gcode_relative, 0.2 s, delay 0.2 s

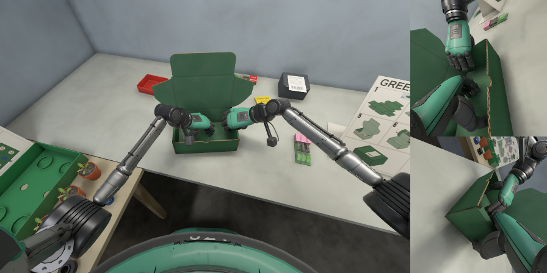R 532 -102 28, 42 3 -91, -6 100 0, 7, tips 17 38 123, 21 60 124, 4 60 125, -13 62 121, -27 76 109. L 492 27 17, 6 3 -100, -51 86 -1, 56, tips 14 -12 124, 20 -84 125, 4 -82 125, -12 -83 121, -28 -86 109. Base. Head 1 51. Camera 102 1 569, 58 2 -81, 2 -100 0

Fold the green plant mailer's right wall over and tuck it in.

T1 G91 G1 X1.3 Y0.8 Z2.7 A0.4 B-7.9 C0.4 S0.6
T2 G91 G1 X0.0 Y0.0 Z0.0 A0.0 B0.0 C0.0 S56.0
